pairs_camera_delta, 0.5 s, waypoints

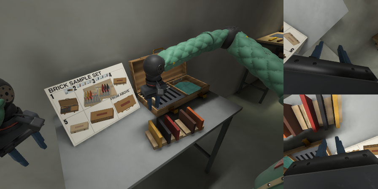R 57 57 680, 4 82 57, -90 28 -34, 29. L -323 174 418, 5 83 56, -38 54 -76, 48. Camera 577, -5 -83 -56

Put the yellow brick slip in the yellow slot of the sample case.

R: position x=+1 y=+66 z=-54 rotation rx=-0.1 ry=+2.1 rz=+1.3 | L: position x=+0 y=-1 z=+0
